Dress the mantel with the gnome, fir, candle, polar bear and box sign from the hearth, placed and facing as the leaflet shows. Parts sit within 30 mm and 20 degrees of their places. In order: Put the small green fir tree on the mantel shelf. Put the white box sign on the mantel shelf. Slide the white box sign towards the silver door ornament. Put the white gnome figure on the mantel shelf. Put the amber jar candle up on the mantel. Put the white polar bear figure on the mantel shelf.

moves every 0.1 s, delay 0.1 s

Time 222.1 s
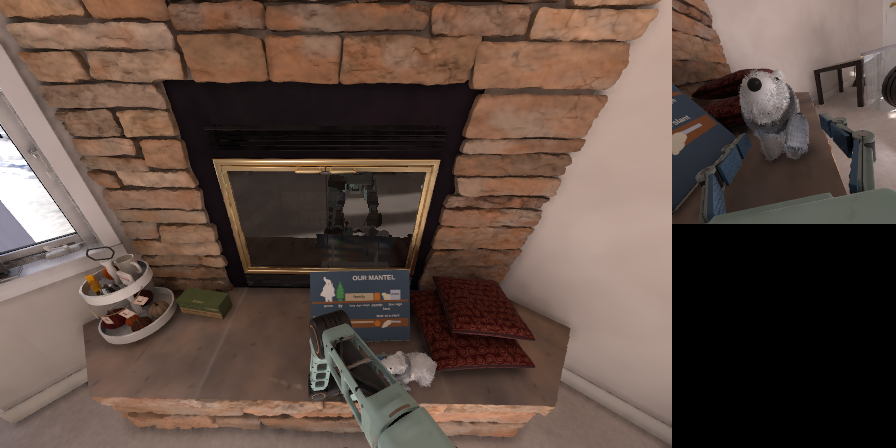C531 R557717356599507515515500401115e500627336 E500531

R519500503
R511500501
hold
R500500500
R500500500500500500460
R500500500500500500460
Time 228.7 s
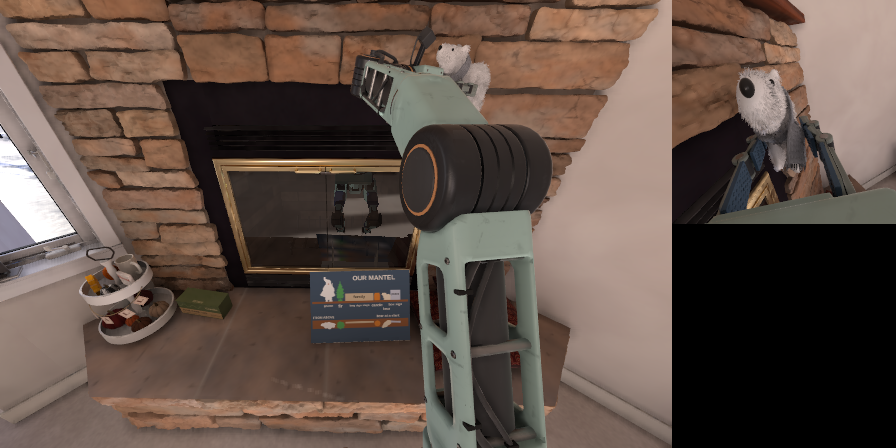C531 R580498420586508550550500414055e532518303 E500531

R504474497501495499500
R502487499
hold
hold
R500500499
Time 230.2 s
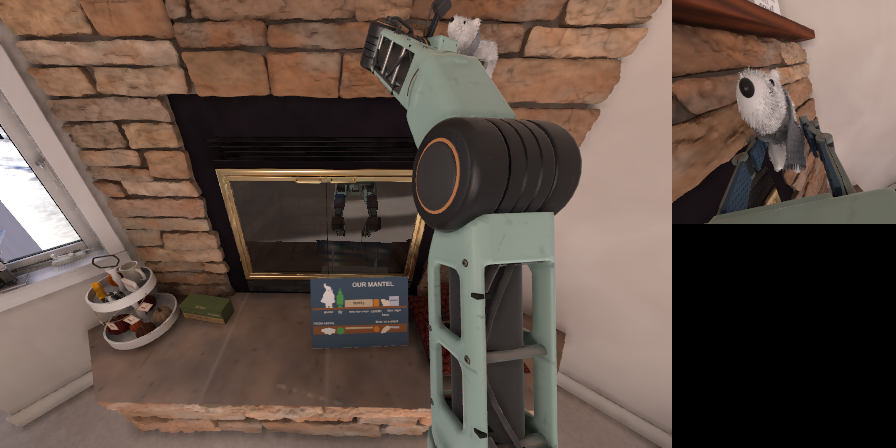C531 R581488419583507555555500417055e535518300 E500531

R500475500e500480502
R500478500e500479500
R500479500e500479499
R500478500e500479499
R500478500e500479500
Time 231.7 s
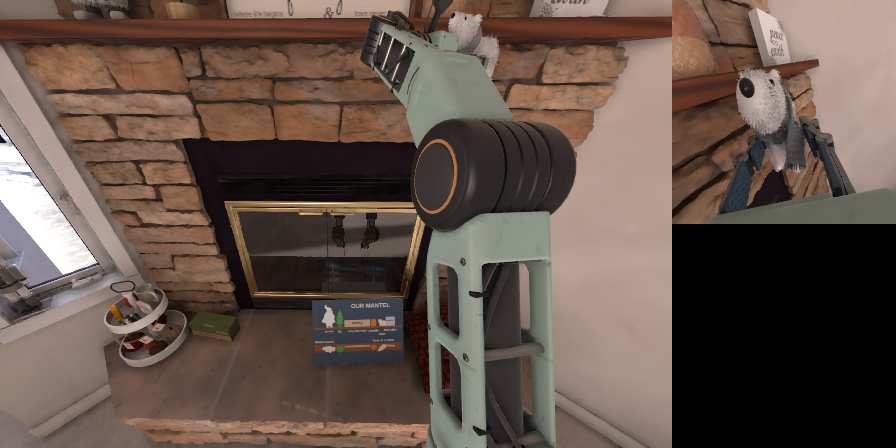C531 R581487419583507555555500417055e535518301 E500531

R500479500e500480500
R500479500e500479500
R500480500e500479499
R500479500e500479499
R500478499e500479500
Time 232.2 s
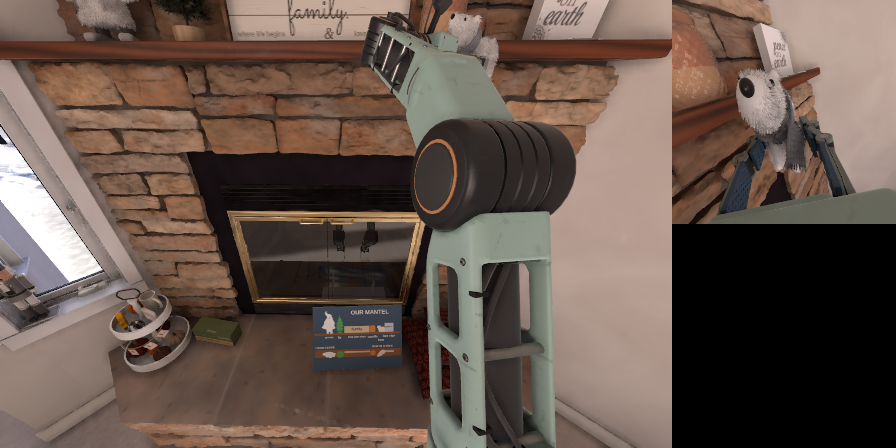C531 R582487420583507555555500417055e535518301 E500531

R500479499e500479500
R500480500e500480500
R500479500e500480500
R500480500e500480500
R500481500e500480499
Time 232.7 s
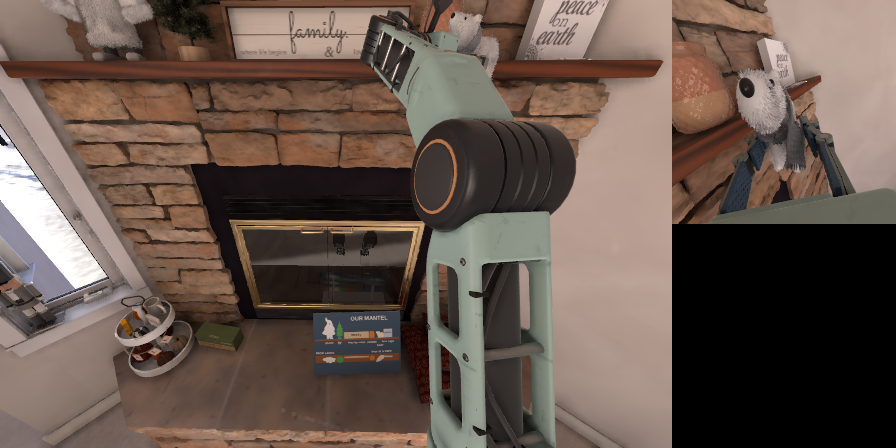C531 R582487419583507555555500417055e535518301 E500531

R500479500e500480500
R500479500e500479500
R500479500e500479500
R500479500e500479500
R499479499e500479499
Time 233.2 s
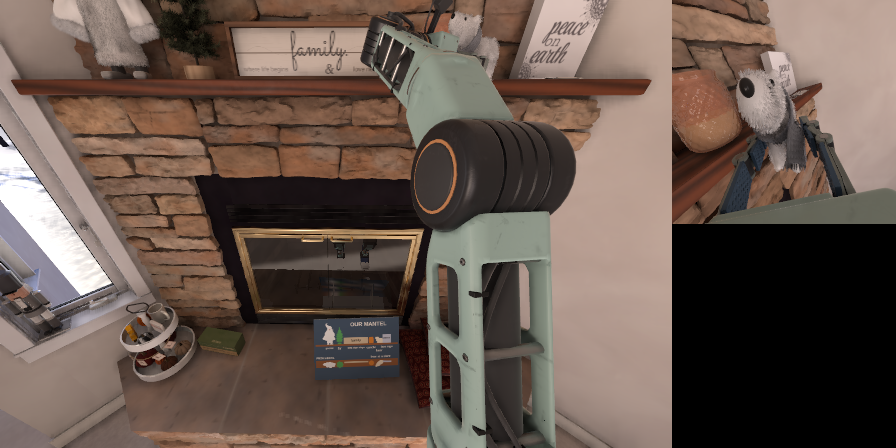C531 R582487419583507555555500417055e535518301 E500531

R499479500e500479499
R500480500e500479499
R501483500e500478498
R500486500e501479497
R500489499e501485498
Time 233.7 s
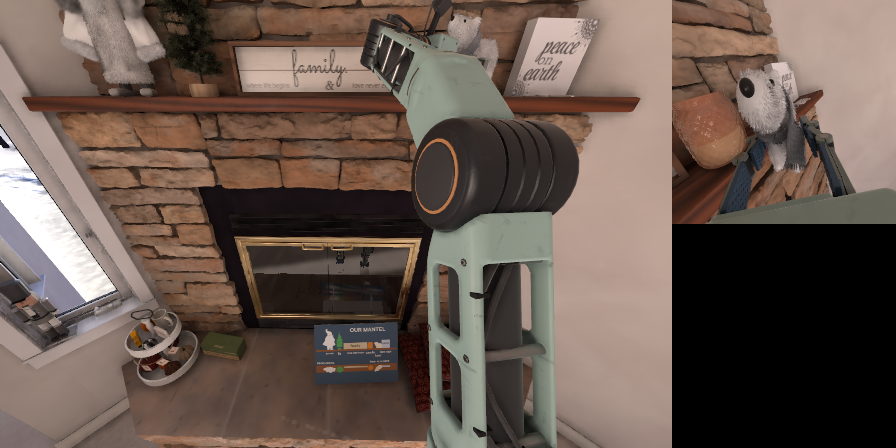C531 R582488419583507555555500417055e534518301 E500531

R500493499e500492499
R500496500e500497500
hold
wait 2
B501497500
B504491499
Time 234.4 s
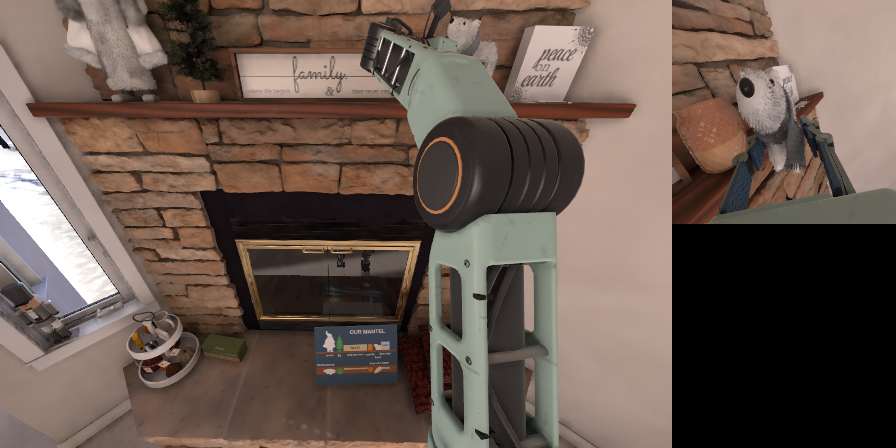C531 R581489419583507555555500417055e535516300 E500531

B508484499
B511477499
B513472498
B514469498
B515468498
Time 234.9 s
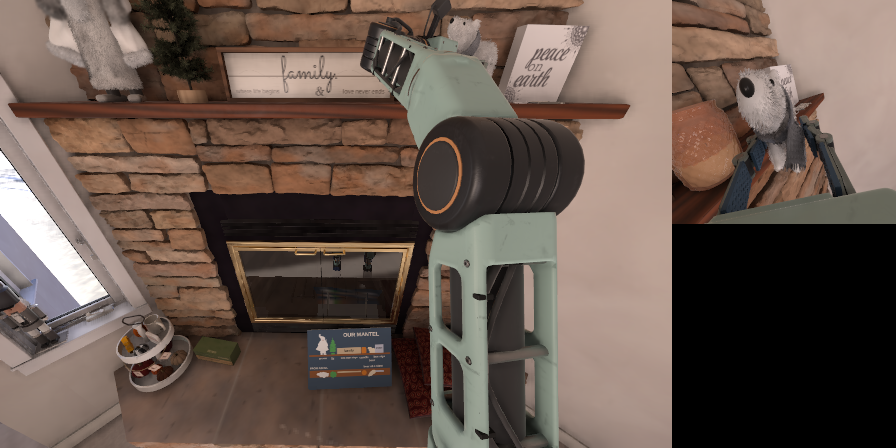C531 R581489419583507555555500417055e535516300 E500531

B515469498
B513473498
B510479498
B507485499
hold
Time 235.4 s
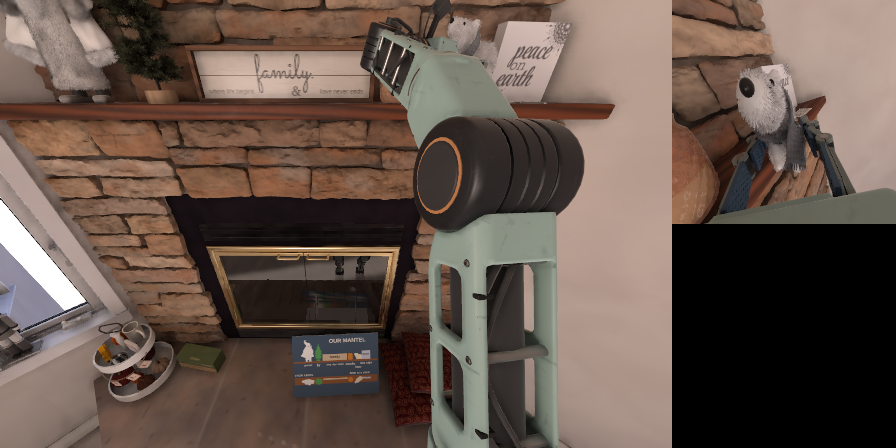C531 R581489419583507555555500417055e534516300 E500531

hold
hold
hold
hold
hold
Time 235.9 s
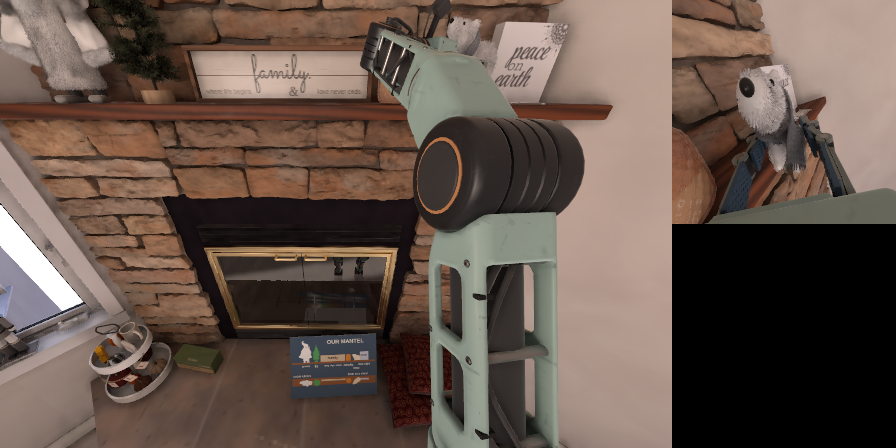C531 R581489419583507555555500417055e535516300 E500531

hold
R501501510500497500500
R503502520500493500500
R506503527500491500500
R506502529500491500500
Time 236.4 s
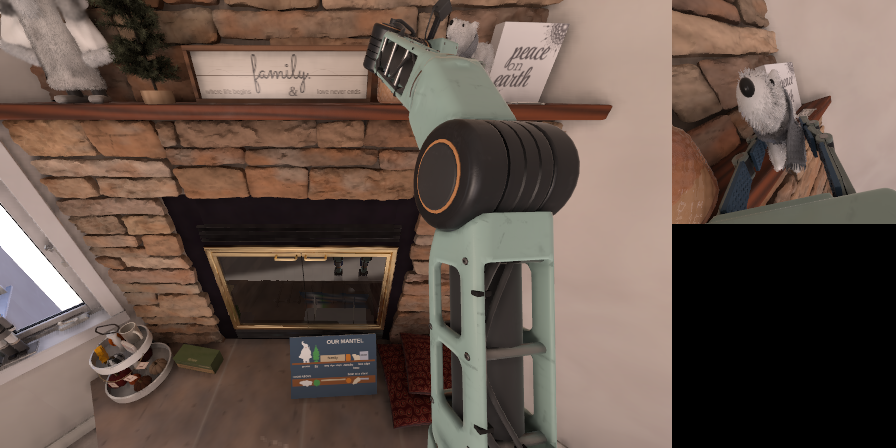C531 R582489424581507559559500419055e536517302 E500531

R507503529500491500500
R508504529500491499500
R510505528501492499500
R510506525501494500500
R508509518
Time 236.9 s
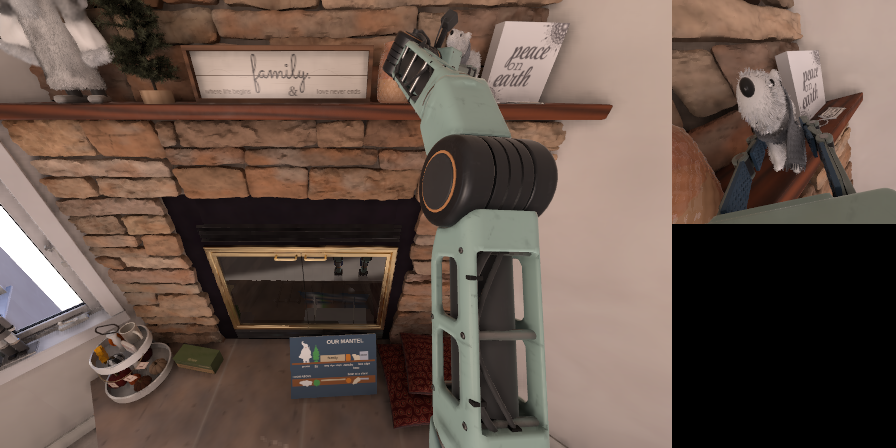C531 R586491438571507570570500429055e540522309 E500531

R505510510500498500500
R503509503
R502509500
R500507500
hold
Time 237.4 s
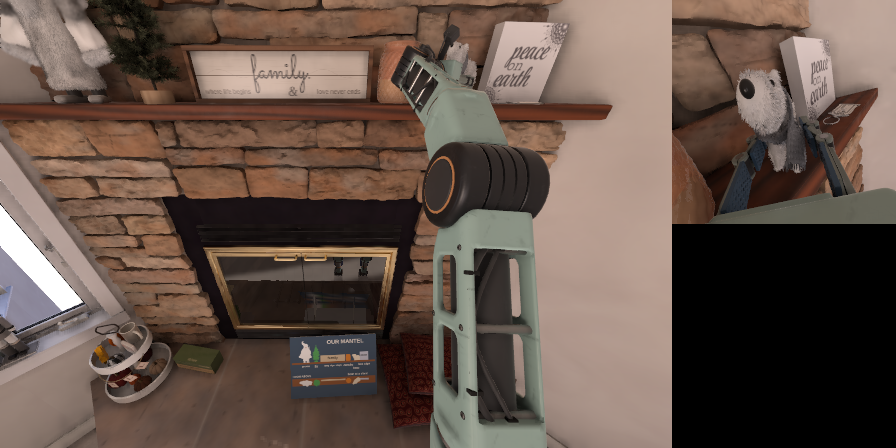C531 R589496445568506573574500432055e542524312 E500531

R500507501
hold
R499507502499500501540
R499507502499500501540
R499506502500500500540
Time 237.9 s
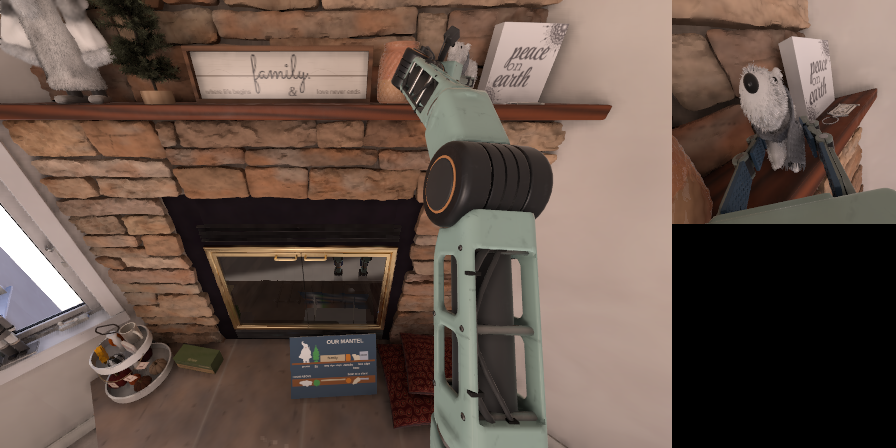C531 R589496445568506573573500432055e542523312 E500531

R500501500500501500539
hold
R500500500500500500500
hold
hold
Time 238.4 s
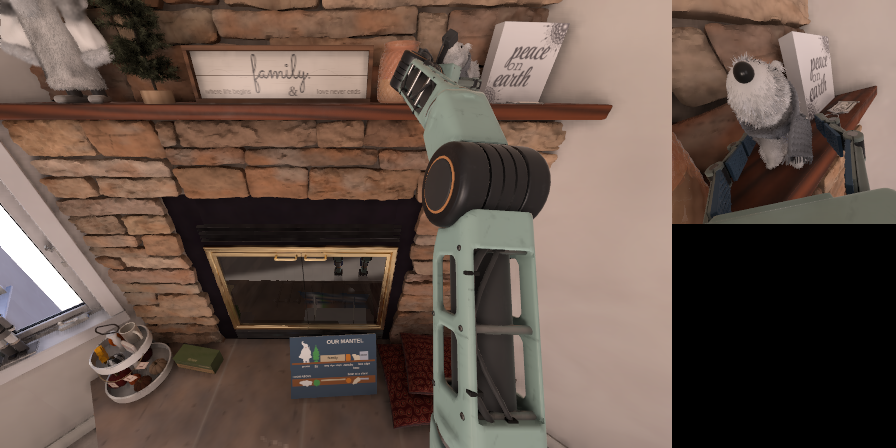C531 R589498445568507573573500432102e542523312 E500531

R499499498
R492499492
R485499484
R478499476
R474499472499500501500
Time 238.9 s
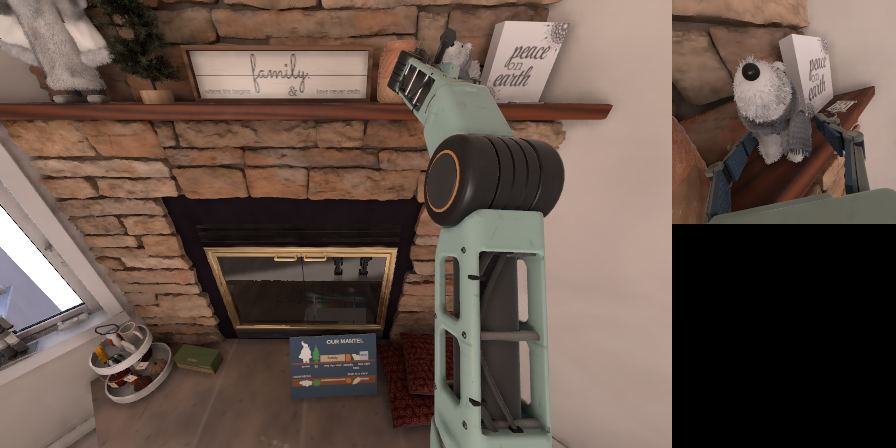C531 R586497441568506573573500432102e540520307 E500531

R472499471
R473499471499501501500
R475499471
R478498472
R484499476
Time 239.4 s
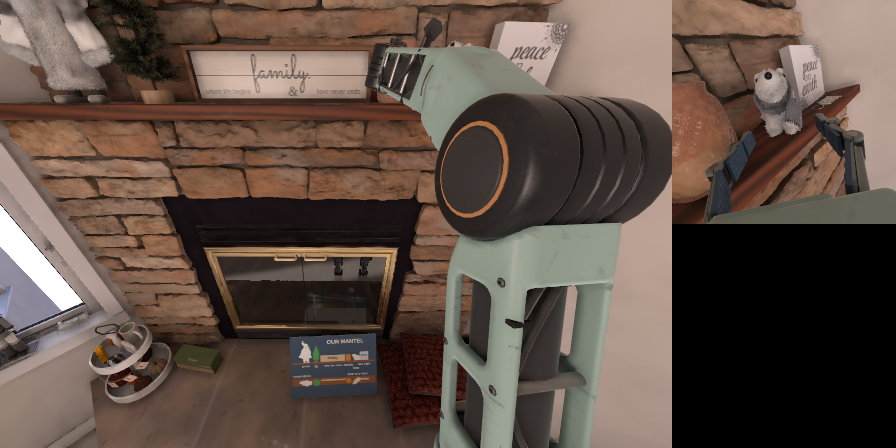C531 R573497427568507573573500432102e536512290 E500531

R490500483
R495500491
hold
hold
hold
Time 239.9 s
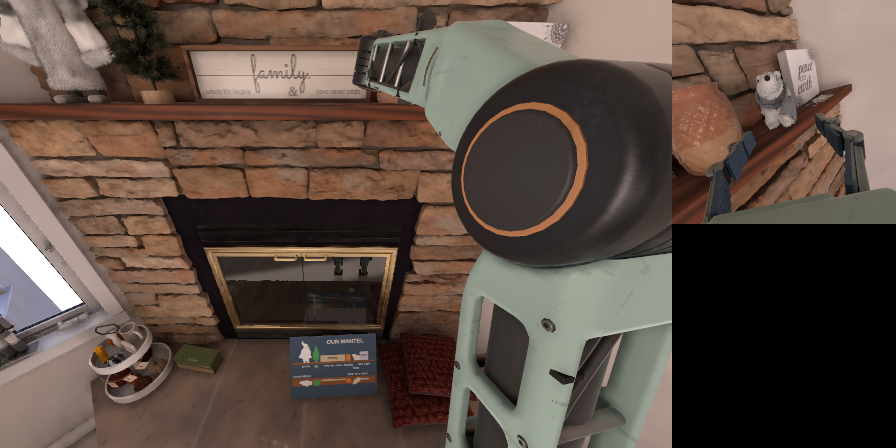C531 R566496417568507573573500432102e535509283 E500531

hold
hold
hold
hold
hold
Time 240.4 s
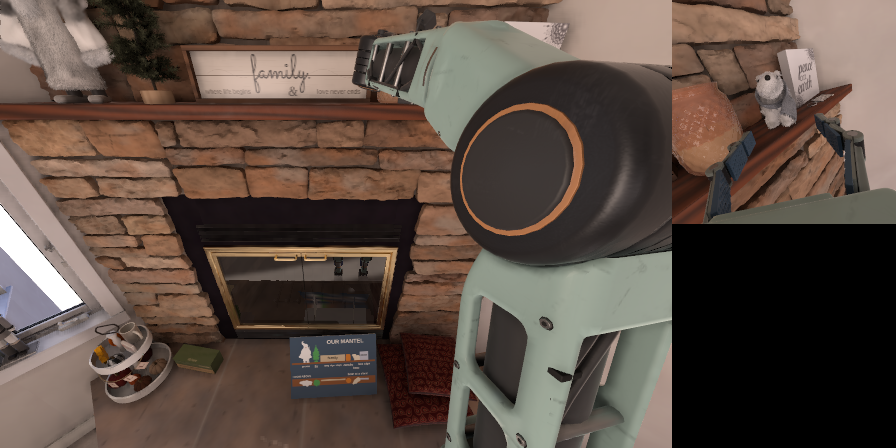C531 R566496418568507573573500432102e535510283 E500531

hold
hold
hold
hold
hold
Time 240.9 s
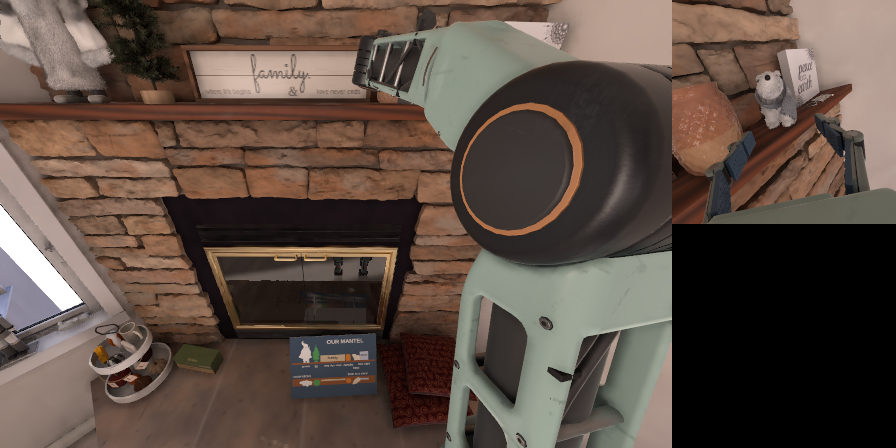C531 R566496418568507573573500432102e535510283 E500531

done
